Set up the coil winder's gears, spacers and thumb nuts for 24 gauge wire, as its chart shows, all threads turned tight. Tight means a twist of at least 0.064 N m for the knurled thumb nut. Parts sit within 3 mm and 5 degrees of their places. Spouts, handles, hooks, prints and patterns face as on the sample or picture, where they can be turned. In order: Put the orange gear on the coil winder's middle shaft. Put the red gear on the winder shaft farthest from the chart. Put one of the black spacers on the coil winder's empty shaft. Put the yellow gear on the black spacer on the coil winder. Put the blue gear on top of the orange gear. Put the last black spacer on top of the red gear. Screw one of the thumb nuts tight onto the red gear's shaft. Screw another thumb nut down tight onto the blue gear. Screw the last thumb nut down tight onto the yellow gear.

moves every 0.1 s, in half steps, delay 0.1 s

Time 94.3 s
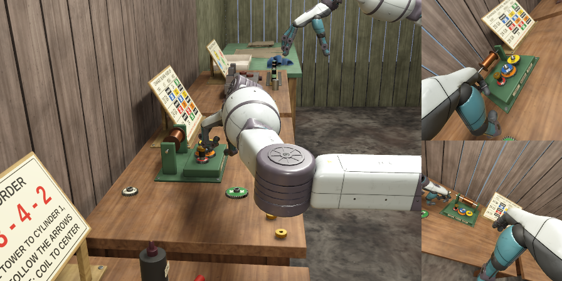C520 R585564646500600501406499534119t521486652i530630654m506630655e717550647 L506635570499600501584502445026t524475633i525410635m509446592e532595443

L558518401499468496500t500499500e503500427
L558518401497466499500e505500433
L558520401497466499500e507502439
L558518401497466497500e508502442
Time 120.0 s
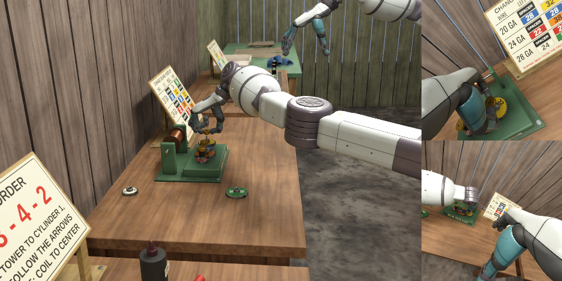C520 R585564646500600501406499534119t521486652i530630654m506630655e717549647 L492636632500600500599500485012t524465633i526422636m509445579e560591520

L499504498
L499508498503500501500
L500510500
L500512500
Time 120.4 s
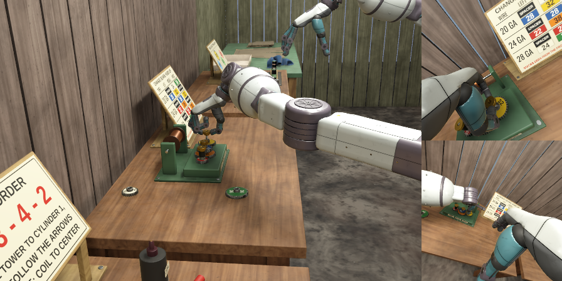C520 R585564646500600501406499534119t521486652i530630654m506630655e717549647 L492637632499600502599501485012t524465633i526422636m509445579e558592518

L500512500
L500512500
L500512500
L500510500
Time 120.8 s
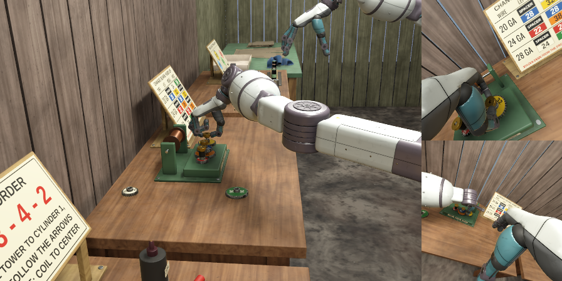C520 R585564646500600501406499534119t521486652i530630654m506630655e717549647 L492640632499600502599501485012t524465633i526421636m509445579e558593518

hold
hold
L502504499499500498500t500495498i501506497
Lt500499500i500501500
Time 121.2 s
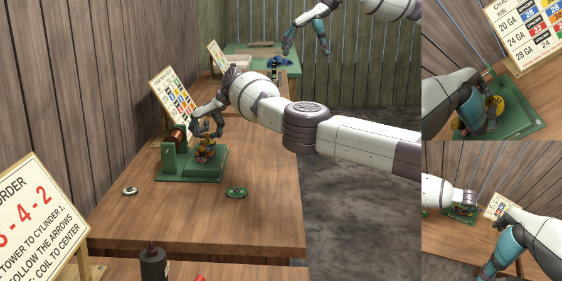C520 R585564646500600501406499534119t521486652i530630654m506630655e717549647 L492640632500600502599501485012t524465633i526421635m509445579e558593518

L504502499497500499500t500501500i500499500
L504502499497500499500
L506502500t500502500
L513502502t500502500i500500499
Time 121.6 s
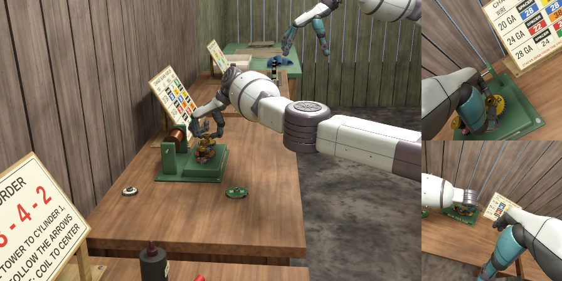C520 R585564646500600501406499534119t521486652i530630654m506630655e717549647 L492640632500600501599500485015t525466633i526418636m509445579e558593519

L527500512t500504500i500498499
L536502526t500503500i500499499
L517502539t500501500
L489502542i501507498
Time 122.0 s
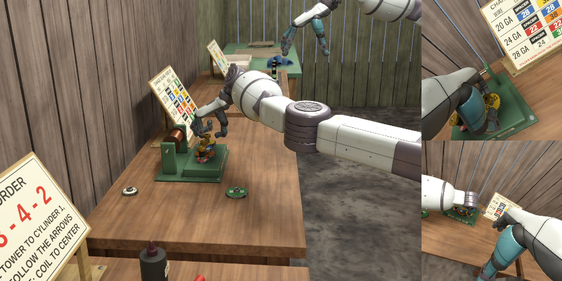C520 R585564646500600501406500534119t521486652i530630654m506630655e717549647 L495641637501600501599499485020t524469633i525414635m509445579e562594523

L463500521i500505499m500500501
L449500492i499500500m500501507
L463500470i500499500m500500507
L497500465m500500507e435496437
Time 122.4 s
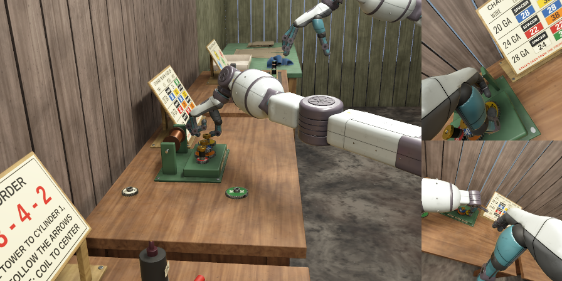C520 R586564646500600501406499534119t521486652i530630654m506630655e717549647 L489641637501600501599499485019t527470633i525416635m509446584e568594530

L506500460t497498500i500499500m500500507
L484500459t496498499
L474502460t496497499
L492502458t497496498
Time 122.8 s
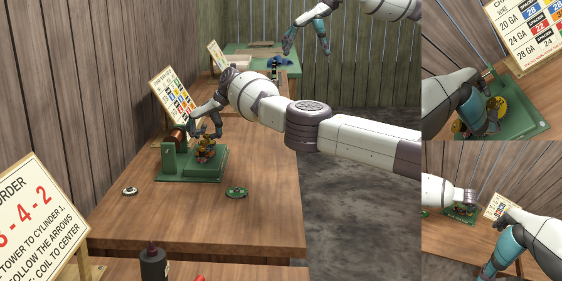C520 R585564645499600501406499533119t521486652i530630654m506630655e717549647 L487640628499600501599501485019t523469634i526415635m509446591e557593517

L528504470t499496498
L553500495t501499499
L549496522t501501500m500500501
L515498539
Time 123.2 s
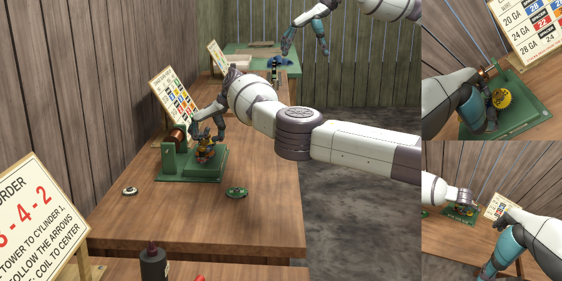C520 R585564645500600501406499534119t521486652i530630654m506630655e717549647 L495640628500600501599500485018t524468633i525413636m509446591e553594511

L492502540t501501501m500500502
L512504542e537494547
L523502539i501504499e532492540
L507498540i501506499
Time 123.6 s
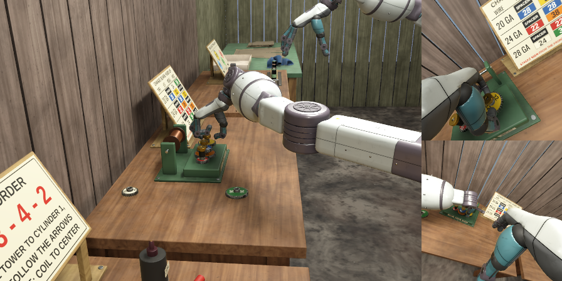C520 R585564646500600501406500534119t521486652i530630654m506630655e717549647 L496641635501600501599499485020t524468633i525410636m509446593e560593521

L480500536i501508499
L455500511i500502500
L449504485i500499500
L471502470
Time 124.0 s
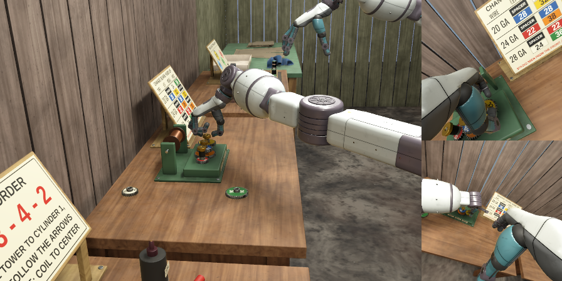C520 R585564646500600501406499534119t521486652i530630654m506630655e717549647 L489641638501600501599499485019t526470634i526416635m509446593e570593531

L505500465
L501500458t497499499
L475500458t496498499
L476502459t496497498
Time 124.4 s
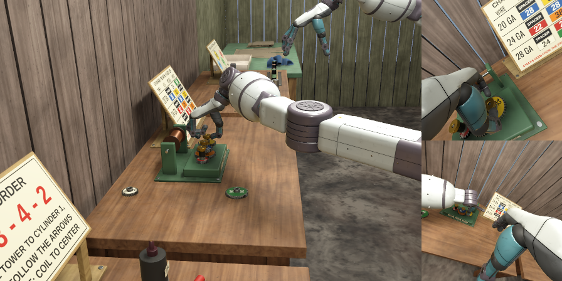C520 R586564645499600501406499534119t521486652i530630654m506630655e717549647 L488641630499600501599501485020t523471635i526415635m509446593e559594519

L503502457499500498500t497495497e454494437
L537502477e467492452
L556498503t501500500e490494482
L541498529
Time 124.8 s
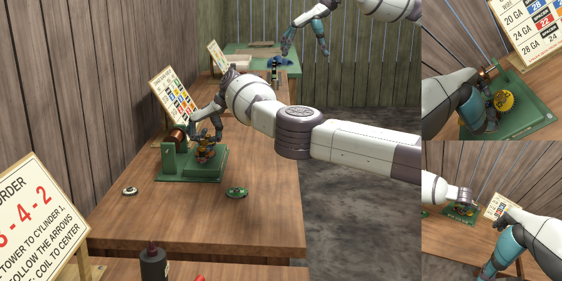C520 R584564645500600501406499533119t521486652i530630654m506630655e717549647 L494641626500600501599500485017t523467632i526415635m509446593e552593510

L503500541
L495502544t501501501i500501500
L520504542
L521502537i500504499
